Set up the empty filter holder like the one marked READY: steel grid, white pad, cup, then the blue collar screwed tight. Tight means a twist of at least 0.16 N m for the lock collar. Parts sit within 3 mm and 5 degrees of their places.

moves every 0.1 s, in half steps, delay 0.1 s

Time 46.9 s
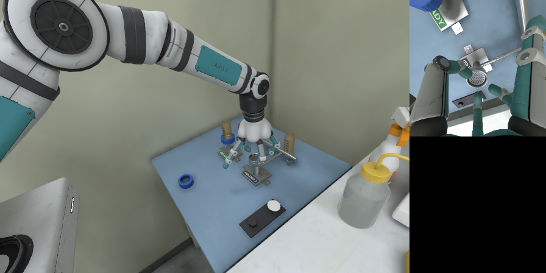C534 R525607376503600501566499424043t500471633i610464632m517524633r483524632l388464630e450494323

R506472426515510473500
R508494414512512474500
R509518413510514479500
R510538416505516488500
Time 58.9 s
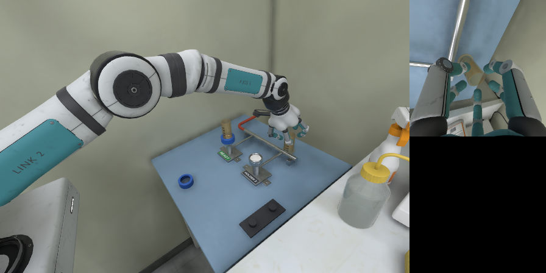C534 R563610401537589525593463494052t500464647i531490646m519526646r480527646l469490646e461519330

R500516497t500502499
Rt500502500l499500500
hold
Ri499500500m499499500r501498500l502500500
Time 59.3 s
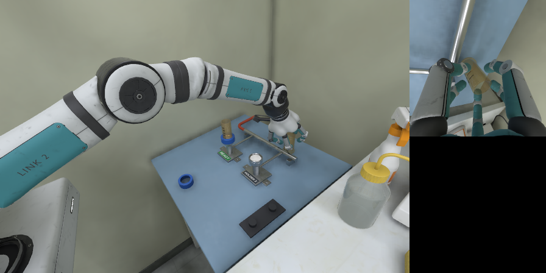C534 R563615401537589525593463494051t500466646i532490647m520527647r480527647l469490647e461521331

Rt500503500i495501500m497496500r503495499l505501500
Rt500506500i492502500m495494500r505493499l508503500
Rt500509500i490503500m494492500r506492500l510503500
Rt500511500i489504500m493491500r507491500l511504500
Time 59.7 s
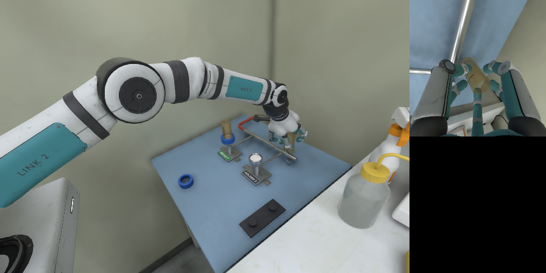C534 R563615401537589525593463494041t500471647i526491647m517523647r484522647l473491647e461521331

Rt500501499i497501498m498497498r501499499l503501498
Rt500503497i493502495m494492495r503495496l508502495
Rt500507495i488504492m491488491r506491493l513503492
Rt500509496i487504494m491488493r507491494l514504493
